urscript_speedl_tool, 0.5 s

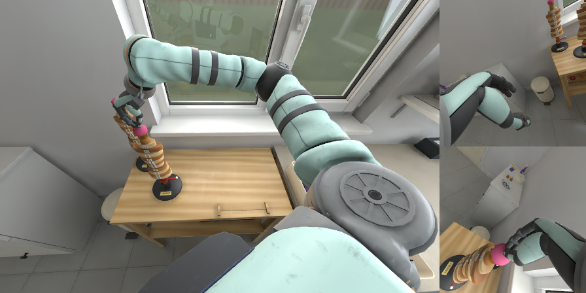R -236 284 335, 0 100 0, -98 0 21, 0, tips 13 34 102, 17 45 104, 3 48 104. L -527 276 -181, 17 98 11, 54 0 -84, 51, tips 12 -7 104, 18 -71 105, 3 -71 105. Base. Head -33 45. Camera 682, 2 74 67, 100 -3 0

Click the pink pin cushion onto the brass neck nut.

speedl(in_tool([0.000, 0.002, -0.013, 0.00, 0.00, 0.00]), a=5) # right
rq_move(231) # right
set_thumb([-0.003, -0.016, 0.005]) # right
set_index([0.002, 0.013, 0.005]) # right
set_middle([0.000, 0.005, 0.002]) # right
speedl(in_tool([0.000, 0.000, 0.000, 0.00, 0.00, 0.00]), a=5) # left
rq_move(93) # left
set_thumb([0.000, 0.000, 0.000]) # left
set_index([0.000, 0.000, 0.000]) # left
set_middle([0.000, 0.000, 0.000]) # left
set_base([0.000, 0.000, 0.000])
set_head([0.00, 0.00])
